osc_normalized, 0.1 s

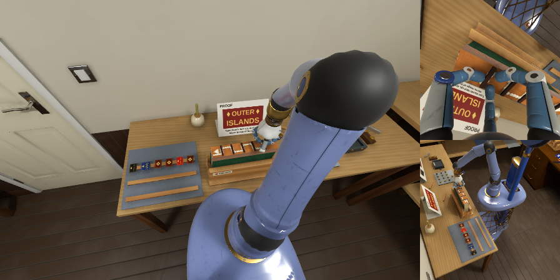R 370 -157 1005, -1 1 -100, 1 100 1, 21, tips 0 -19 133, 16 9 133, -16 9 133. Base. Head -10 54. Camera 12 138 1596, 58 -10 -81, -18 -98 0

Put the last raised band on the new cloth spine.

[-0.003, 0.004, 0.012, 0.000, 0.000, 0.000, 0.70, 0.000, 0.000, 0.000, 0.000, 0.000, 0.000, 0.000, 0.000, 0.000, 0.000, 0.000, 0.000, 0.000, 0.000]
